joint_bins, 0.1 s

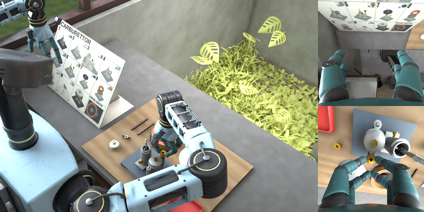R joints 101 33 -104 99 97 -81 -37, 470 -103 104, 0 0 -100, -19 98 0, 16, tips 19 -16 130, 19 16 131, -19 6 127, -19 -6 127. L joints 11 106 8 106 -69 104 -72, 371 432 274, 0 0 -100, 0 -100 0, 112, tips 19 66 131, 19 -66 131, -19 -66 131, -19 66 131. Torso joints 644. Base. Camera -143 -593 1054, 55 48 -69, 69 -73 4

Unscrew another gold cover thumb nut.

127 128 130 129 127 127 115 3 128 123 130 128 136 130 128 131 129 128 125 129 128 128 128 128 128 128 128 255 128 128 128 128 128 128 128 128 128 128 128 128 128 128 128 128
